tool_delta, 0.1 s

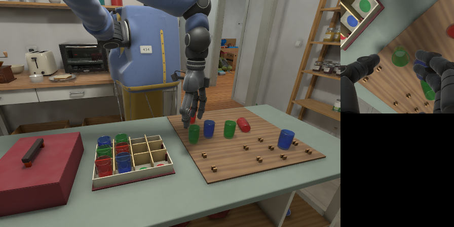R 81 288 590, -1 100 0, 48 0 88, 68, tips 0 -46 177, 15 44 178, -15 44 178. Base. Camera 404, 0 42 91, 100 -1 0

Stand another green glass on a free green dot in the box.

R462536499500499500501t500500500i500500500m500500500 B500500500
